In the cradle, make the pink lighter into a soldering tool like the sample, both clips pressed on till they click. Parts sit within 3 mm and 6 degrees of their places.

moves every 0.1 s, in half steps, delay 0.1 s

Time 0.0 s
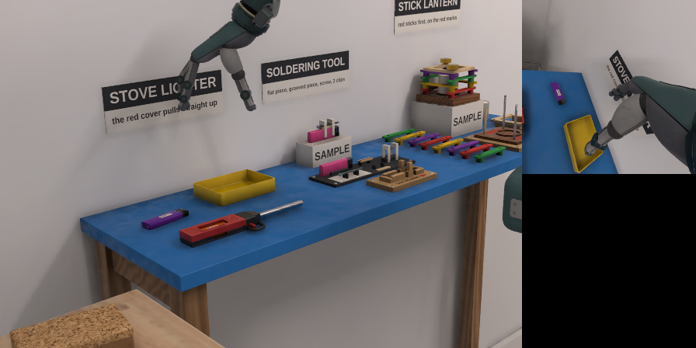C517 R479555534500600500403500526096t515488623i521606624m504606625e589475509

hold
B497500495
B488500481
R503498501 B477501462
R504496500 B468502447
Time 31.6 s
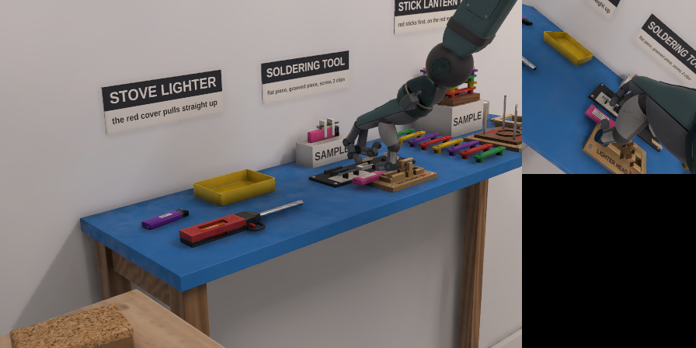C517 R544591548483598495432492573020t516522606i517569607m506544574e618471501

R500504500t501504500i500498500m500500499
R500510500t501501501i500503501m500500502
R500520500499500498500i500503501
R500526500498500497500
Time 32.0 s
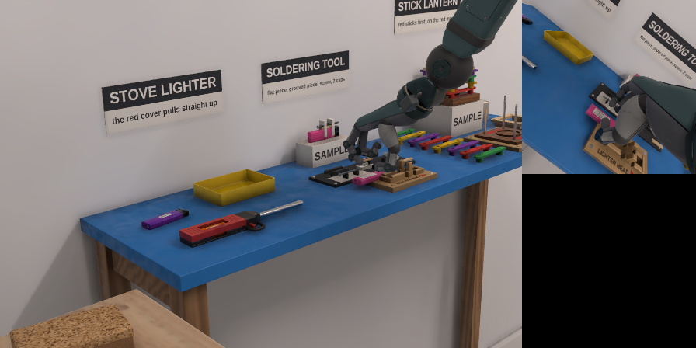C517 R544592548484599495432492573017t517524606i517568607m506543574e616472502

R500522500
R502514499
R502508499
R500504500
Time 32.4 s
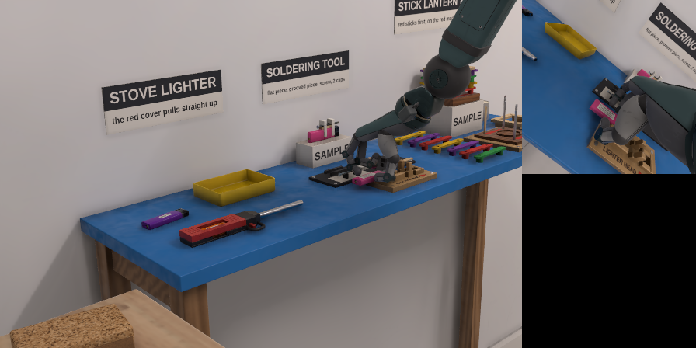C517 R544596548485599494431494573018t517524606i517570608m506544574e614474504

hold
hold
Rt500505500i500495500
hold
Ri500495500
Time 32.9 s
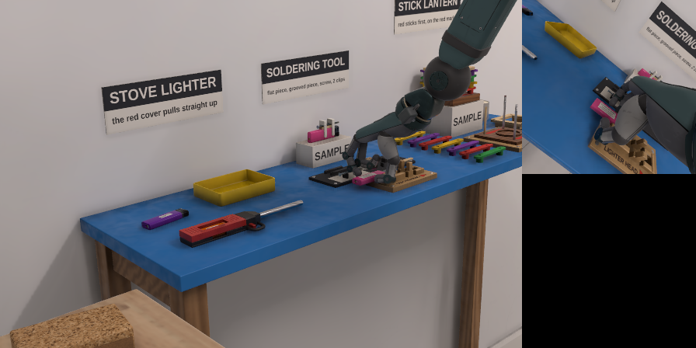C517 R544597548485599494431494573015t517526606i517568608m506544574e614474504

Ri500495500
Rt500502500i501495500
Rt500499500i500499500
Rt499500499i500498499m500500499
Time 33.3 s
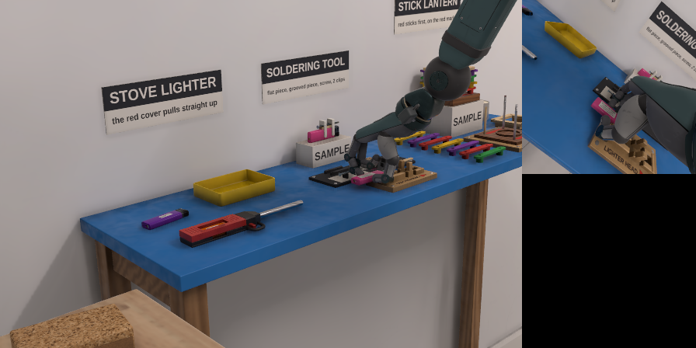C517 R544597548485599494432494573010t518528607i518563608m506544574e614474504

Rt500502498i501497497m500500497
Rt500501499i501498499
R500496500t500502499i500497499m500500497
R500488500t500502500m500500497
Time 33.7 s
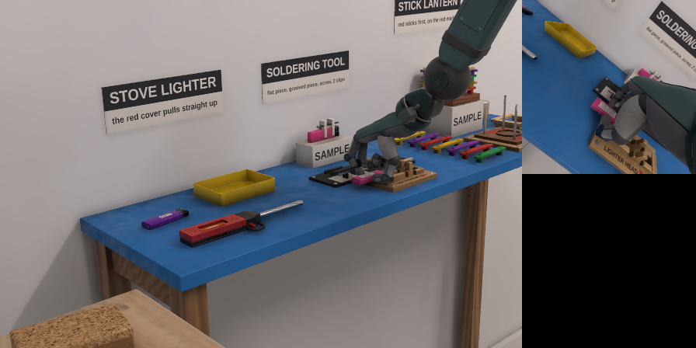C517 R544596548485599494431494573010t518529606i518563608m506544571e614474504

R498472501499500498500m500500497
R493462507497500495500m500500497
R478468526491502489500
R465478541486504483500
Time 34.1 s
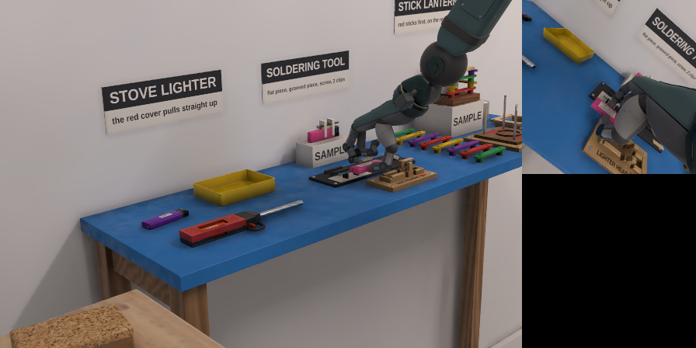C517 R542590550489599491432499573009t518529607i518563608m506544567e616472502

R458490550484502479500
R458498550484502479500
R460508549484504479500
R466516540486504483500
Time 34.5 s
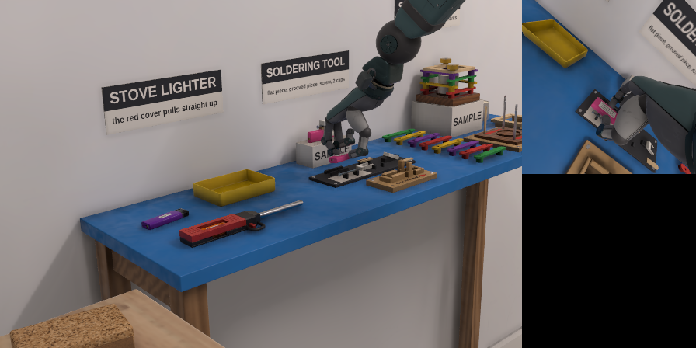C517 R534589560505598479435519573009t518529607i518563608m506544567e608479510

R480518525492502491500
R495516510
R499510503
R500506500
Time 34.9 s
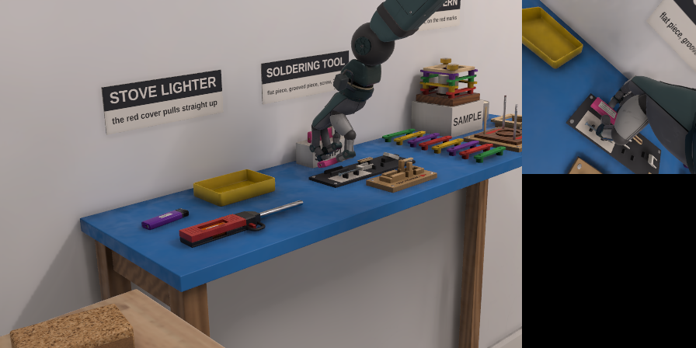C517 R531593563509597476436524573009t518529607i518563608m506544567e604483513

hold
hold
hold
R501504502
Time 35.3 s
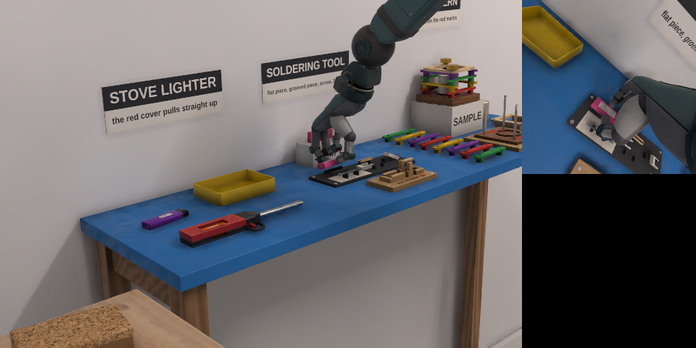C517 R531593563508597476436524573009t518529607i518563608m506544567e604483513

R501506502
R502510499500498500500
R502514499
R500512500
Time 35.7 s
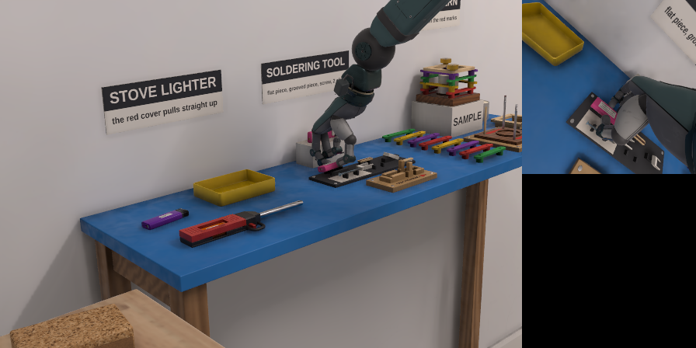C517 R531595563509597476436524573009t518529607i518563608m506544567e603484514

hold
hold
R502504499499500498500
Ri500499500
Rt500499500i500501500
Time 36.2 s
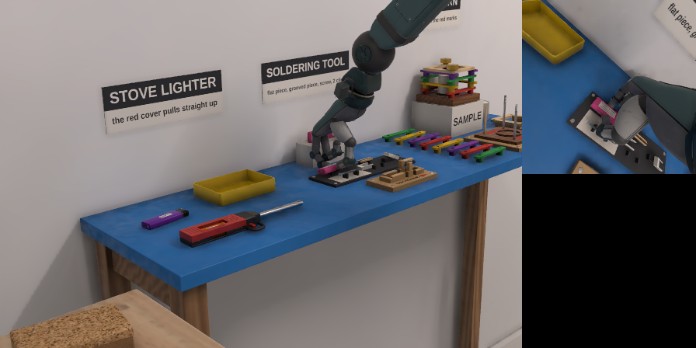C517 R531596563509597476436524573009t518529607i518563607m506544567e603484514

Rt500496500i500503500
Rt499494500i499505500
Rt499494501i499508501m500500503
Rt499498500i498508502m500500505
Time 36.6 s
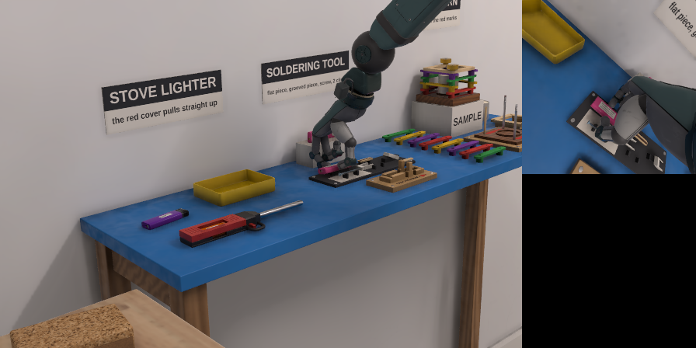C517 R531596563509597476436524573015t517524607i518565606m506544567e603484514

Ri499506501m500500505
Ri500501500m500500504
R501496502i500498500
hold
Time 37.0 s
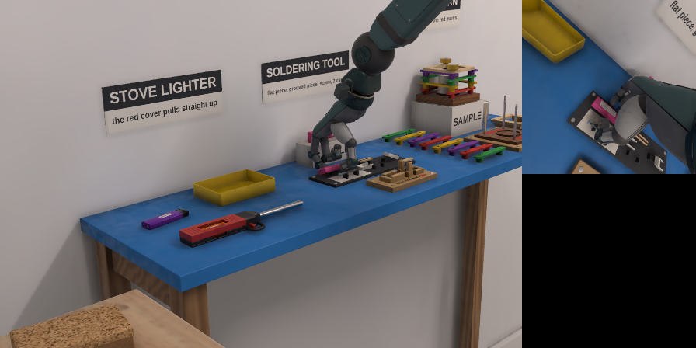C517 R531596563509597476436524573019t517523607i517572608m506543573e603484514

R498496501
hold
R500498500
hold
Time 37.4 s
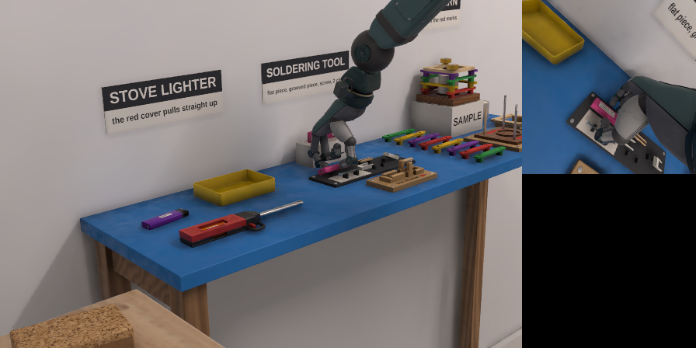C517 R531595563509597476436524573018t517523607i517570608m506543574e603484514

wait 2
R500494500501500502500t499491502i499509501
R500486500503500505500
R502474499507498507500t499493501
R503464498512496511500
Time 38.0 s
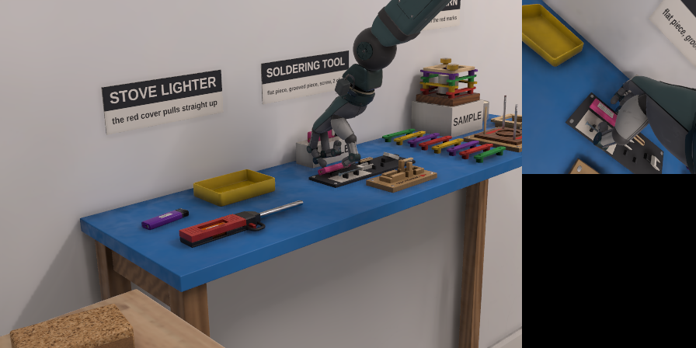C517 R531592563506597478435520573031t516515609i516578609m506543574e605482513

R510466496517492513500
R513472494520486513500
R513478494522484512500
R512482492524484511500
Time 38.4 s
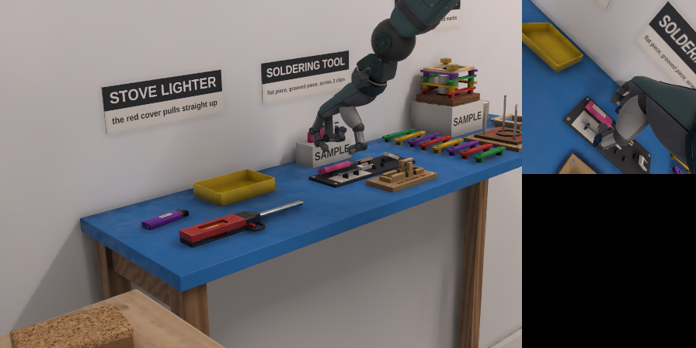C517 R533586563498600493427503569031t516515608i516579609m506543574e611476508

R513486491523484509500
R513490491521486508500
R508492495515490505500
R505494497509494504500
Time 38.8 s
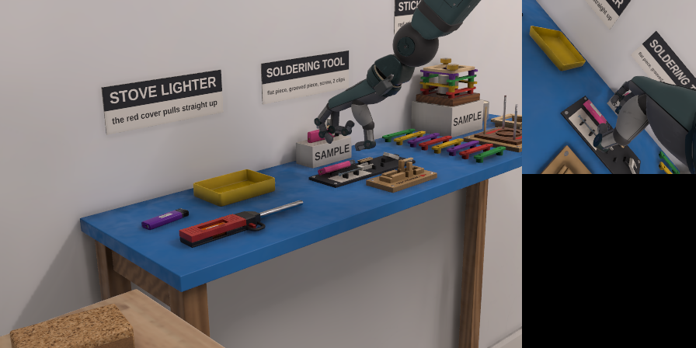C517 R535583562491599508421488560031t516515608i516579609m506543574e615473504

R503498498506496501500
R502500499503498501500
R500500500
hold
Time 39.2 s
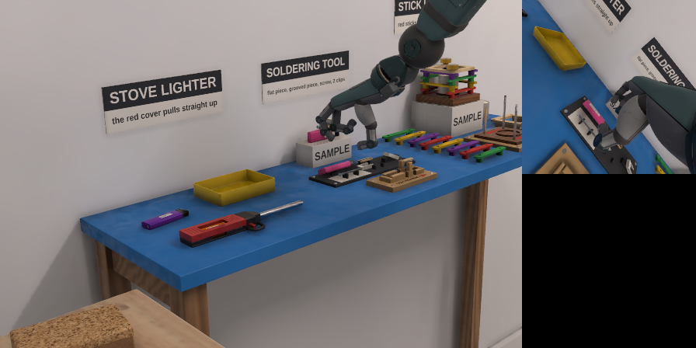C517 R536583562490599510420486558031t516515608i516579609m506543574e615473504

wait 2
Rt506496508i507489506m499497490
Rt507495509i507489505
Rt507495508i505489504
Rt508494506i501488503
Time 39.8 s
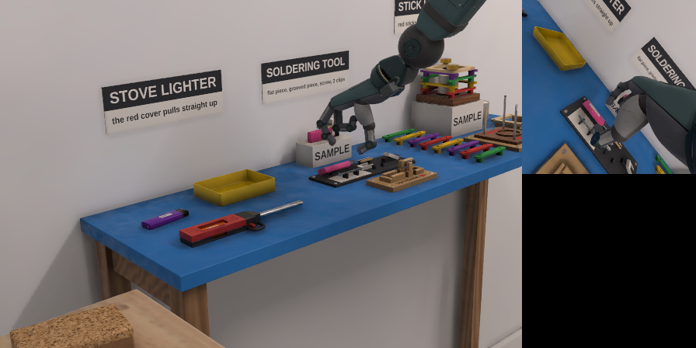C517 R536583562490599510420486558030t522510617i523568614m505541564e615473504

Rt508493505i499488502
Rt508492504i499488502
Rt509491502i499488501
Rt510491501i498488500
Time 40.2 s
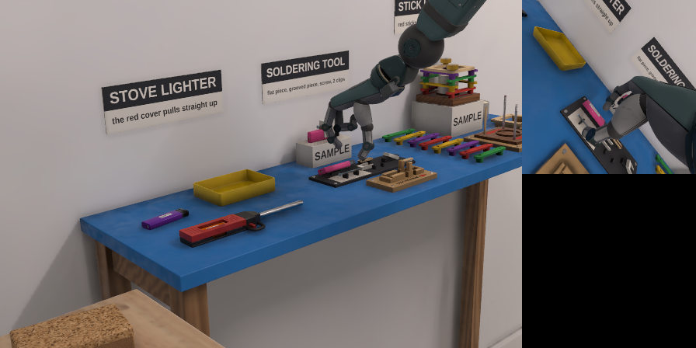C517 R536583562490599510420486558032t533500623i522554618m505540564e615473504

Rt513490498i498489499
Rt516490495i499495501
Rt518493493i500500503
Rt519496493i501504505
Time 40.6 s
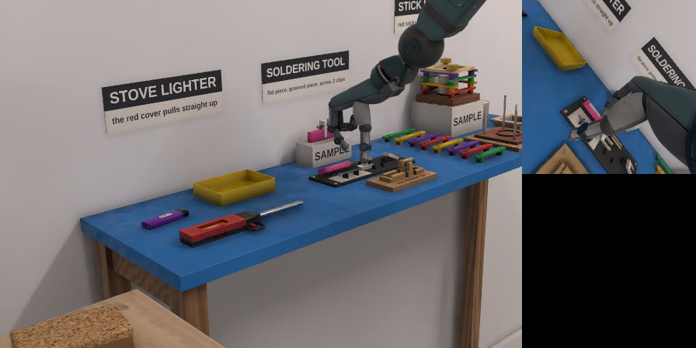C517 R536583562490599510420486558040t552488618i520545619m505540564e615473504

Rt519500492i501506504
R502502499501500502500t519502491i501505503
R502502499502500503500t519504489
R503504498507500507500t519504488i500501501
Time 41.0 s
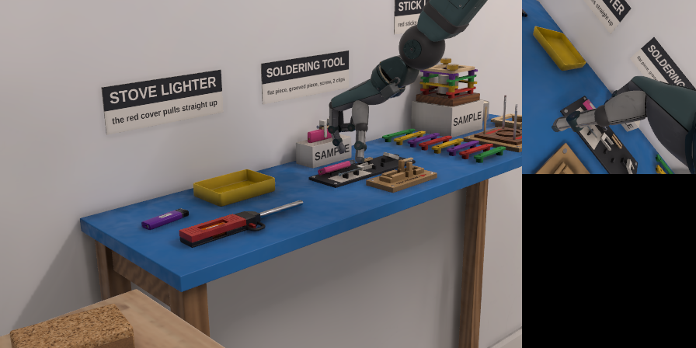C517 R536584561489599511420485558042t576489607i521552624m505540564e615473504

R507508496510500512500t517505487
R510514494515502519500t515505488
R510520494518502524500t515506485
R510532494517500523500t515507484
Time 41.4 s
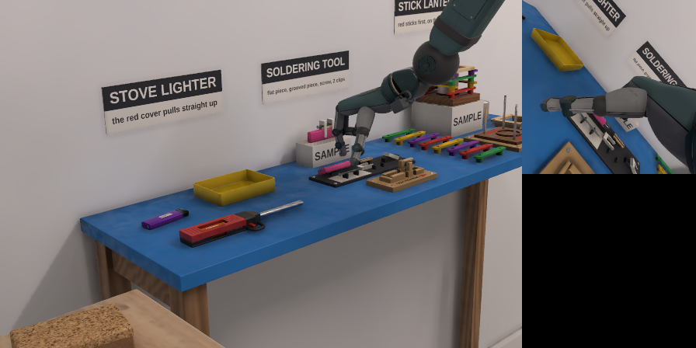C517 R537586561476595521424468557035t598496591i521552624m505540564e614474505

R508540495515500519500t513507484
R505534497509500511500t511507484
R503524498t511509482
R502514499t509509481
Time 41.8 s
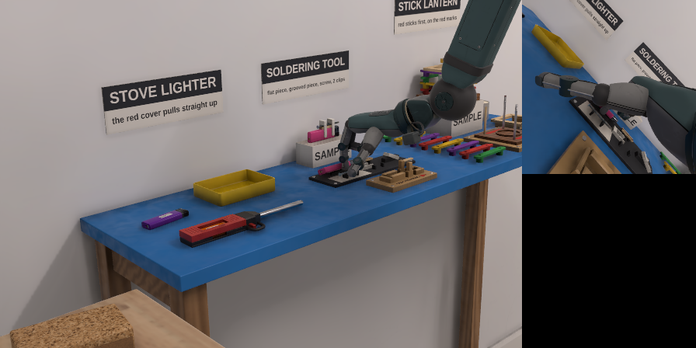C517 R538593560468591527427458554026t614505569i521552624m505540564e609478509

R500508500t508509480
R498502504t506510480
Rt504508485
R498498504
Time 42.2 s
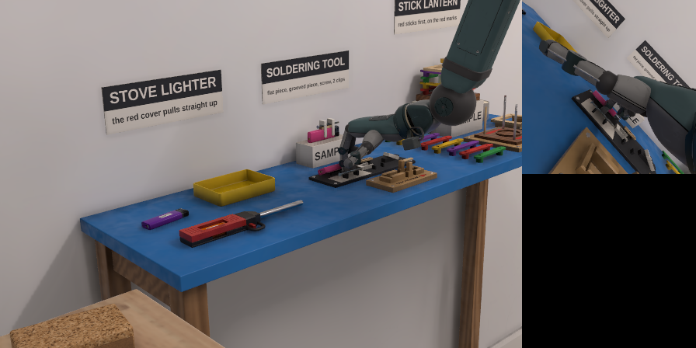C517 R538594561468591527427458554014t623517544i521552624m505540564e608479510

R496498505
R496498505
R498496504
R498494504i500503501
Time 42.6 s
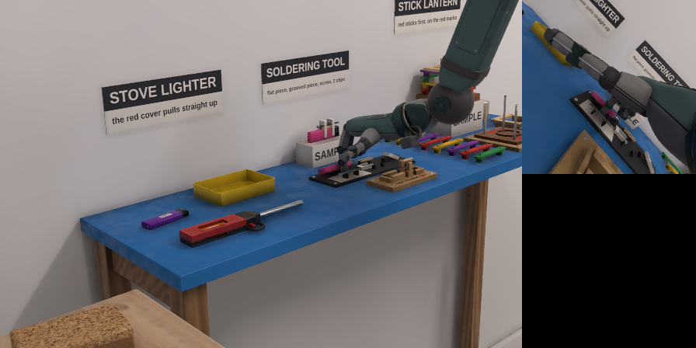C517 R537593561468591527427458554011t623519541i521550623m505540564e608479510

R498494504i500505502
R498494504i500507502
R498496504i500504502
R498496504i500499500
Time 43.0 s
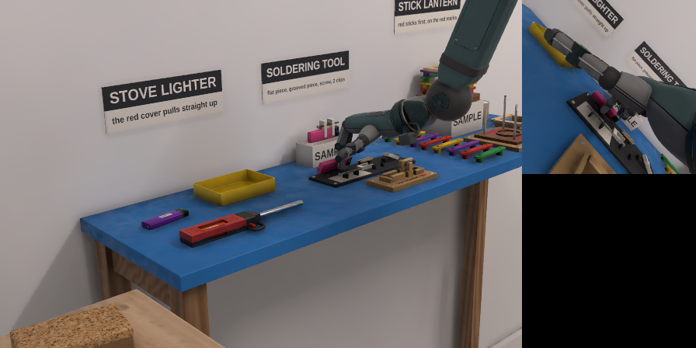C517 R537592562468591527427458554014t623519541i521556626m505540564e609478510

R498496504i500496499
R498496504500500500500
R496496505i500498499
R496498505
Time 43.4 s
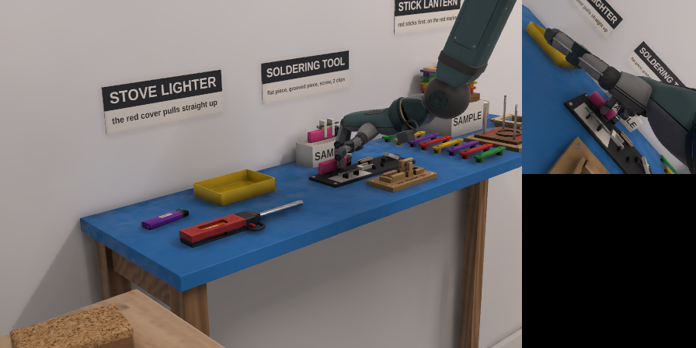C517 R536591563468591528427458554012t623519541i521552625m505540564e609478510

hold
R502498499
R505494497
R502486496497500495500
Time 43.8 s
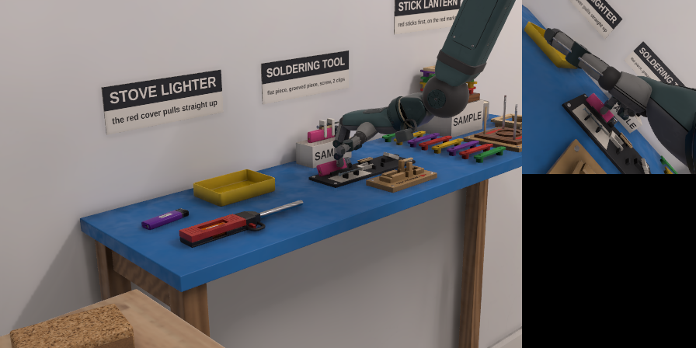C517 R536591563468591528427458554012t623519541i521552624m505540564e609478509

R502480499490500488500
R498472504485500481500
R494468506480500477500
R493466507479500475500
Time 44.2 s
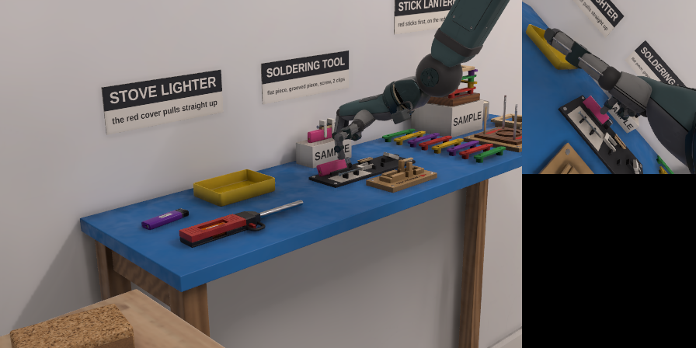C517 R536586563480596518423473558012t623519541i521552624m505540564e614474505

R494468509480500477500
R495476508486500483500
R498484504492500491500
R498492501497500495500
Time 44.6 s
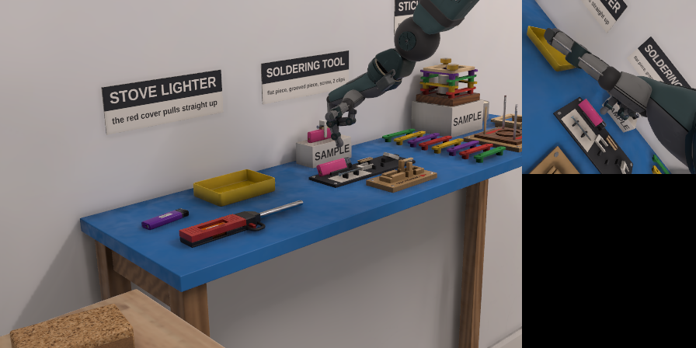C517 R535580564493599508420490560012t623519541i521552624m505540564e616473504

R500496500498500497500
R500500500
hold
hold
Rt489485530i497551501m501502509
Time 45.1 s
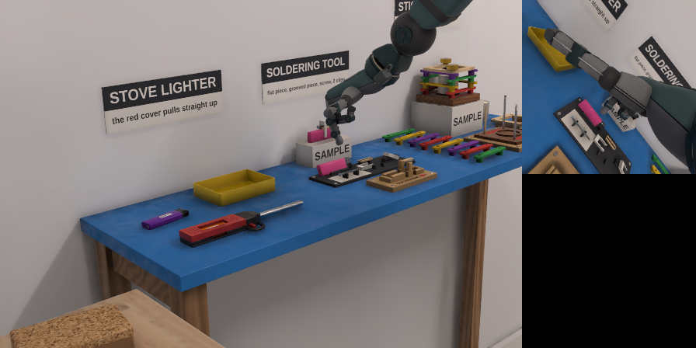C517 R535580564495600507420492560012t623519541i521552624m505540564e616473504

Rt468474556i496551501
Rt439471566
Rt414482552i496515496m500502504
Rt427493528
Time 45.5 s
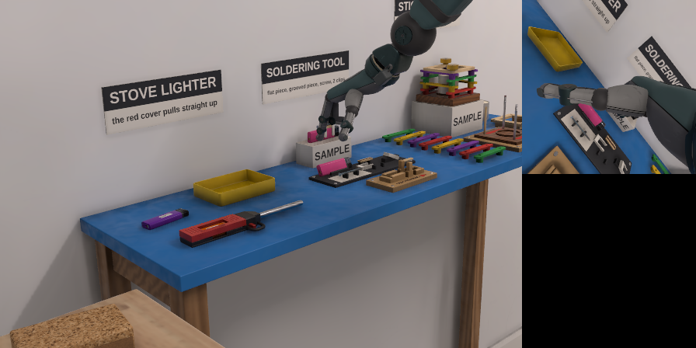C517 R535580564495600507420492560067t579490606i517601625m506542573e616473504

hold
hold
Rt491501500
hold
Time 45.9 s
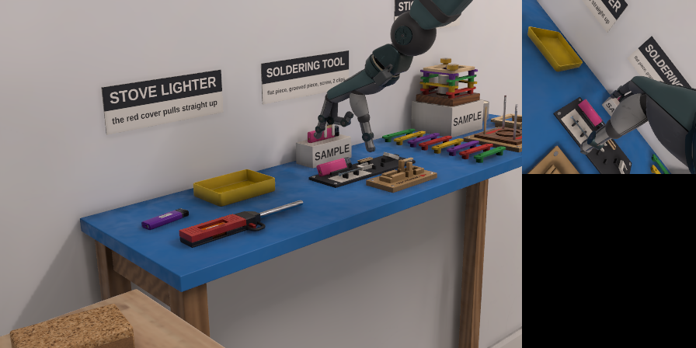C517 R535580564495600507420492560072t520487623i515604624m506544575e616473504

Rt496512501i500487501
Rt499516500
Rt500515498i500489499
Rt500511492i500490488
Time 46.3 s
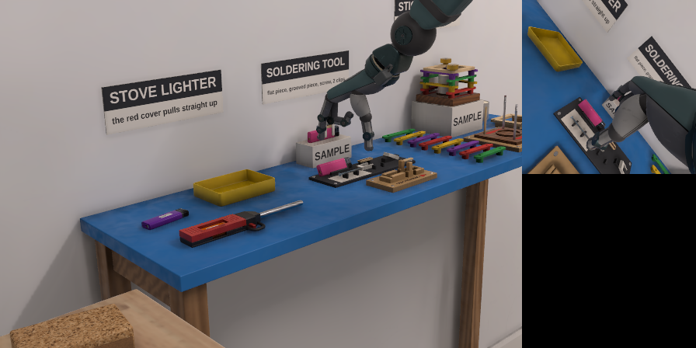C517 R535580564495600507420492560052t515501624i515591626m506544575e616473504

Rt501512485i501488482
Rt501510486i501490485
Rt501511490i501490493
Rt499502498i499500501m500500499
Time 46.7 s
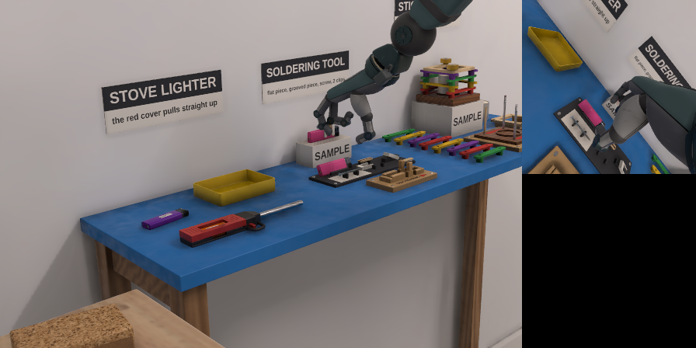C517 R535580564495600507420492560030t516515609i516577608m506544575e616473504

Rt500506498i501495499m500500498
Ri501496499m501500500
Rm500500501
Rt501502500
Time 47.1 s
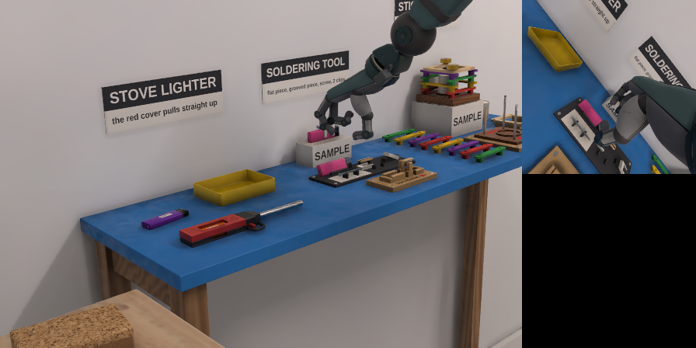C517 R535580564495600507420492560021t516522606i517571608m507543574e616473504

Rt500500499i500497499m500500499
Rt501501500i499500500m500500499
Rt500500499i500498499
Rt500501501i500501501m500500501
hold
R498504501498502501500
R495510503494506502500i500501500
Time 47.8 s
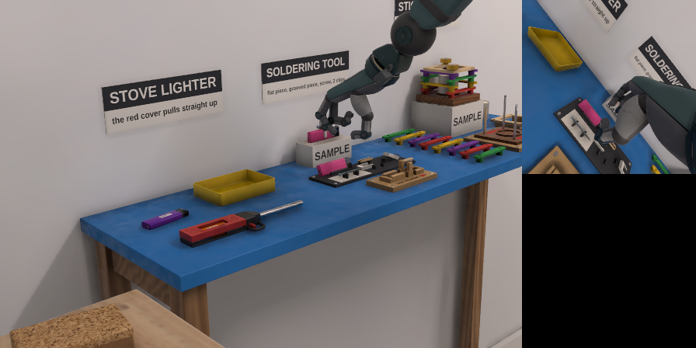C517 R535580564495600507420492560018t517524607i517570608m506544574e616473504

R489518505492510503500
R484526505488512503500
R480534506484516505500
R481540507484518505500
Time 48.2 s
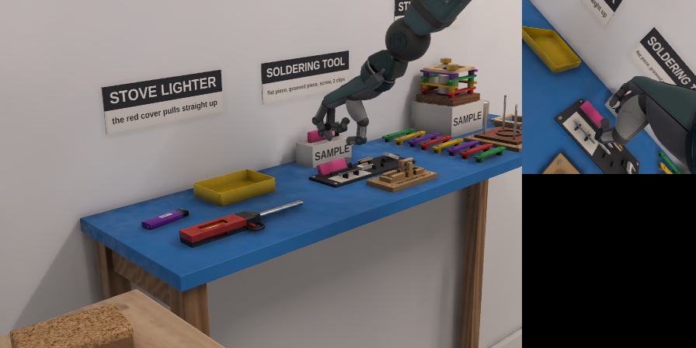C517 R532585565493600500426495567018t517524607i517571608m506544574e611476508

R484548505488514503500
R490544504492510503500
R496530500
R500516500
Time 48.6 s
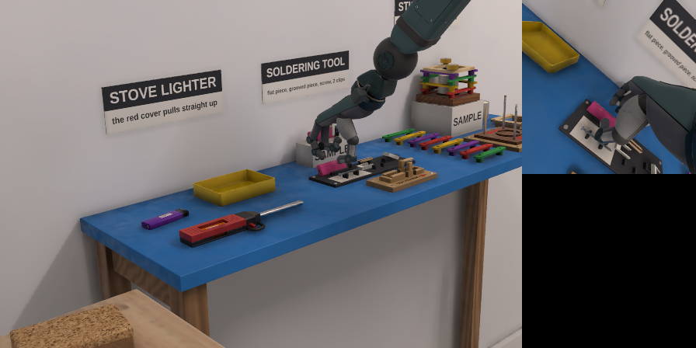C517 R529594565491599492432499574018t517524607i517571608m506544574e606481512

R500508500
hold
R500500500
hold
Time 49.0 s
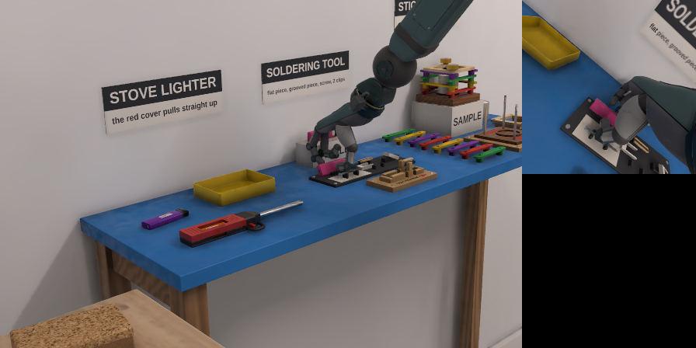C517 R529596565490599492432499574018t517524607i517571608m506544574e605482512

hold
hold
Rt501505500i501495500
hold
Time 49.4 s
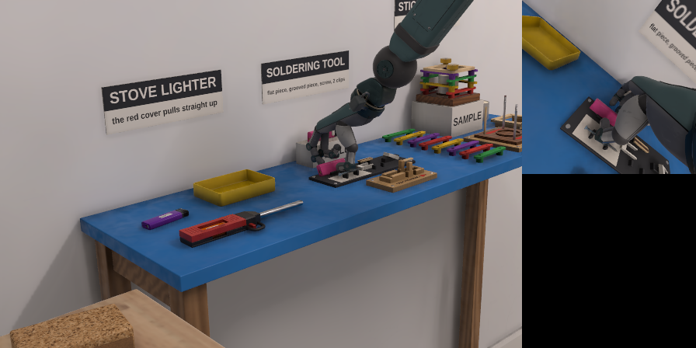C517 R529596565490599492432499574018t517524607i517570608m506544574e605482512

R502500499i500495500
Ri500495500
Ri500495500
Rt500502500i501495500
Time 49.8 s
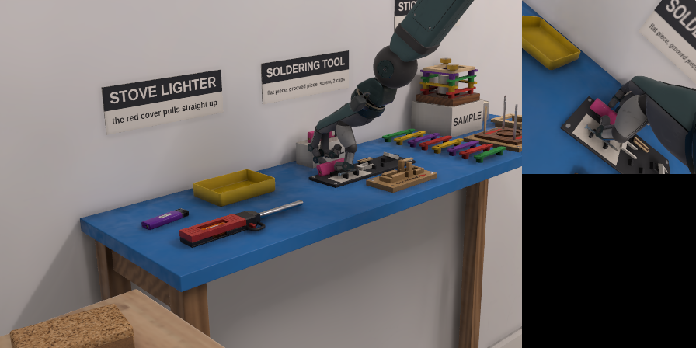C517 R529596565490599492432499574010t518529607i518564608m506544574e605482512

Rt500503500i501495500
Rt500504500i501495500
Ri500495500
Rt500499499i500499500
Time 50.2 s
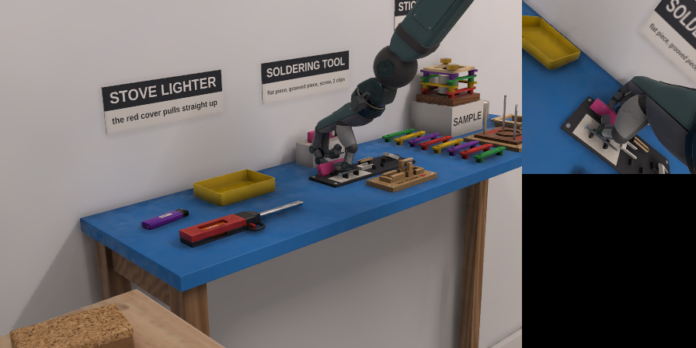C517 R529596565490599492432499574004t518531607i519558608m506544574e605482512

Rt500501498i500499499m500500499
Rt501504497i501497497m500500497
Rt501506497i501495497
R500498500t500505498m500500497
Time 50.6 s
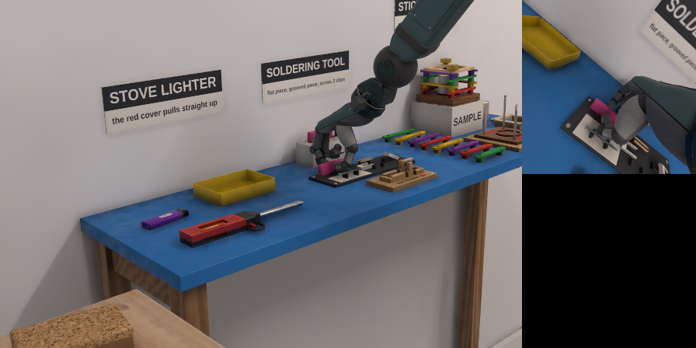C517 R530596565490599492432499574003t518532606i519556607m506544572e605482512

Rm500500497
R500498500i500497499m500500497
Rm500500497
R500498500t500504497m500500497
